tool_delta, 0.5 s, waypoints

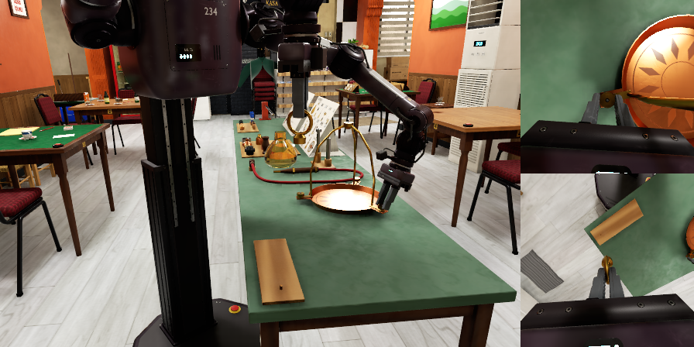R 73 98 684, 0 100 0, 41 0 91, 6. L 377 450 1047, -36 93 -10, -27 0 96, 25. Base. Camera 492, -1 31 95, 100 3 0

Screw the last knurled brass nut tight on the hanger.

R501501499500500501494 L500500500486500533476 B500500500
